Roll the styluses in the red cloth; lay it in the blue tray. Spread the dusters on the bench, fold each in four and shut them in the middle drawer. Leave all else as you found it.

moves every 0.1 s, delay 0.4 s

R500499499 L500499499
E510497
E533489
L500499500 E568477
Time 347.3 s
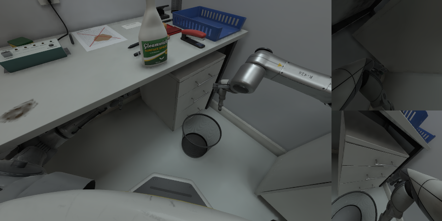C551 R566612359500600500518500598104t509490633i525612635m507613635r489613631e636558286 L436640381500600500482500402104t509510633i525388635m506387635r489387631e379610287 E510551

E602465
E626457
E635454
E628456
E605464
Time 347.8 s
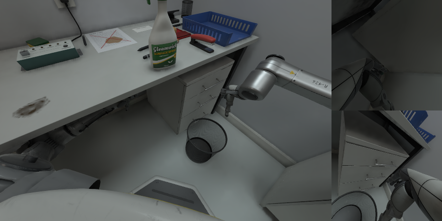C550 R579613351500600500528500596104t509490633i525612635m507613635r489613631e641559271 L451640386500600500472500404104t509510633i525388635m506387635r489387631e385611299 E516549

E570476
hold
hold
hold
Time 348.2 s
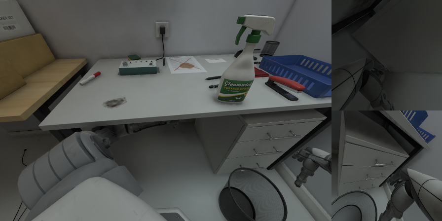C539 R629617292500600500572500569104t509490633i525612635m507613635r489613631e642562193 L536644387500600500428500431104t509510633i525388635m506387635r489387631e435614345 E546539

hold
hold
hold
hold
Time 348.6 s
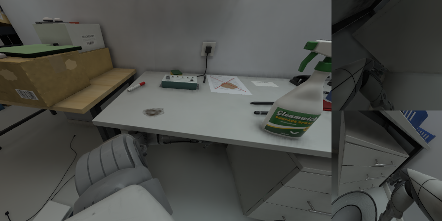C534 R640619259500600500587500550104t509490633i525612635m507613635r489613631e630564159 L573646373500600500413500450104t509510633i525388635m506387635r489387631e465616356 E560534

E514492
E541477
E572460
E591450
E589451
E564464
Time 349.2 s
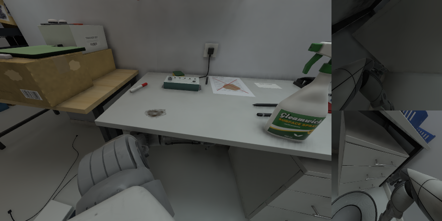C534 R641619255500600500588500548104t509490633i525612635m507613635r489613631e628564155 L577646371500600500412500452104t509510633i525388635m506387635r489387631e468617357 E562534

hold
hold
hold
hold
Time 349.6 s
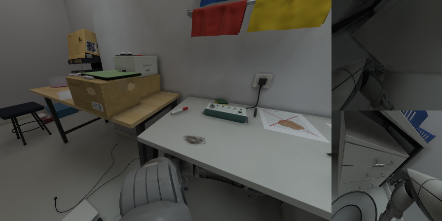C523 R642623205500600500599500515104t509490633i525612635m507613635r489613631e596569115 L620651335500600500401500485104t509510633i525388635m506387635r489387631e514621359 E581523

hold
hold
hold
E493501
E479501
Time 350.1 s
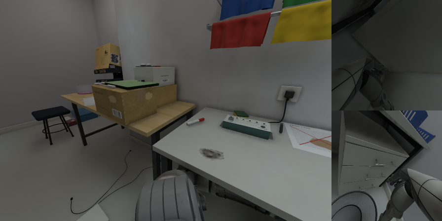C520 R640624193500600500600500507104t509490633i525612635m507613635r489613631e586570107 L629652325500600500400500493104t509510633i525388635m506387635r489387631e525622357 E586520

E458502
E435502
E411503
E389504
E368504
E350505
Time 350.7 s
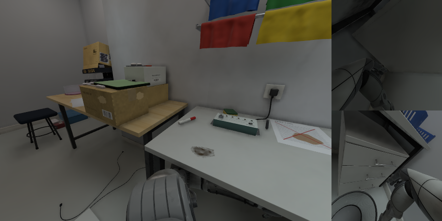C520 R642624206500600500599500516104t509490633i525612635m507613635r489613631e597570116 L619652337500600500401500484104t509510633i525388635m506387635r489387631e512622359 E580520

E335505
E323506
E313506
E308507
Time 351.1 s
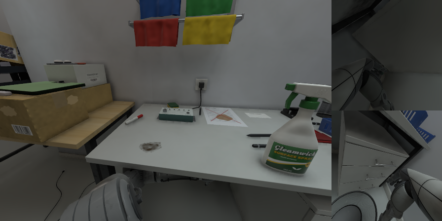C521 R636624272500600500581500558104t509490633i525612635m507613635r489613631e636570171 L558651378500600500419500442104t509510633i525388635m506387635r489387631e452622351 E554521

E306507
E308506
E314506
E323506
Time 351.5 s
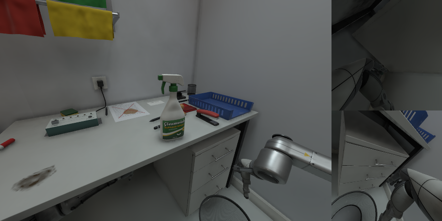C523 R571623351500600500521500598104t509490633i525612635m507613635r489613631e638569277 L441651378500600500479500402104t509510633i525388635m506387635r489387631e381621287 E512523

E335506
E349505
E368504
E388503
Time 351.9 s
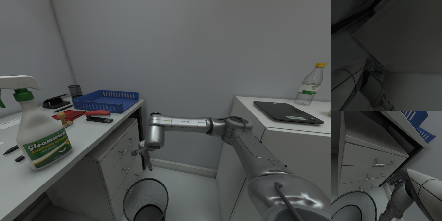C524 R460623365500600500445500583104t509490633i525612635m507613635r489613631e560568360 L350650291500600500555500417104t509510633i525388635m506387635r489387631e373620184 E467524

E411503
E435502
E460502
hold
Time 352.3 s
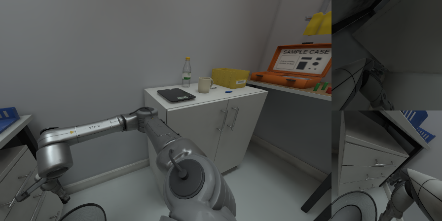C525 R386622316500600500407500536104t509490633i525612635m507613635r489613631e470568371 L341650191500600500593500464104t509510633i525388635m506387635r489387631e422620118 E431525

hold
hold
hold
hold
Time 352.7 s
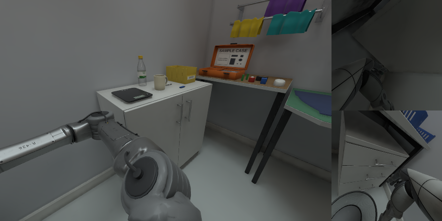C526 R366622282500600500400500509104t509490633i525612635m507613635r489613631e432568357 L356649150500600500600500491104t509510633i525388635m506387635r489387631e454620101 E415526

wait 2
E508498
E525495
E549490
E577485
E603479
E627474
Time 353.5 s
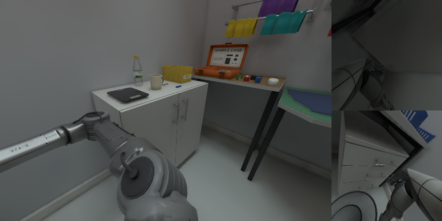C526 R366622280500600500400500508104t509490633i525612635m507613635r489613631e431568357 L357649148500600500600500492104t509510633i525388635m506387635r489387631e456620101 E414526

E647470
E664467
E677465
E684463
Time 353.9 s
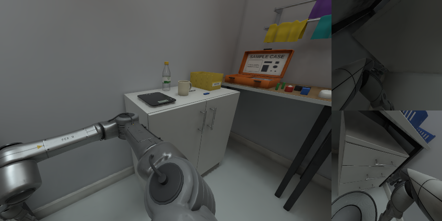C523 R384623312500600500406500533104t509490633i525612635m507613635r489613631e467569370 L342651187500600500594500467104t509510633i525388635m506387635r489387631e425621116 E429523

E686463
E682464
E674466
E660468
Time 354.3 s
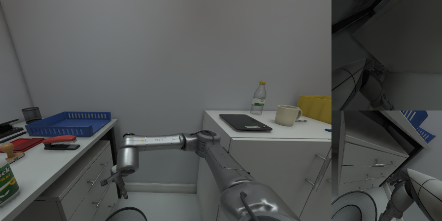C515 R458626364500600500444500583104t509490633i525612635m507613635r489613631e559572361 L349654289500600500556500417104t509510633i525388635m506387635r489387631e374624182 E466515

E642471
E620476
E595481
E567487
